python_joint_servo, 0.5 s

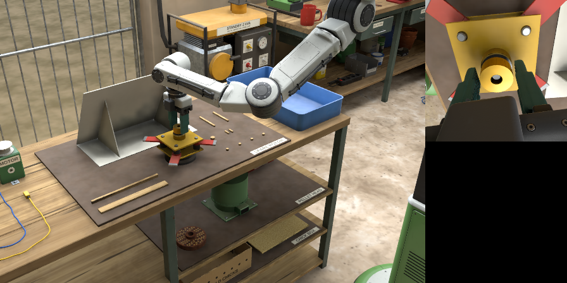R joints -91 55 71 78 -51 -99 -74, 681 398 130, 0 0 -100, 100 10 0, 47. Torso joints 581. Base. Camera -528 1188 903, 68 -53 -50, -62 -79 -1
arm.servo_j([-1.583, 0.959, 1.237, 1.370, -0.897, -1.719, -1.297])
arm.gripper.move(0.047)
torso.move(0.581)
base.move(0.000, 0.000, 0.000)

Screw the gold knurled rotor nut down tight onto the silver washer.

arm.servo_j([-1.546, 0.859, 1.071, 1.387, -0.756, -1.811, -2.147])
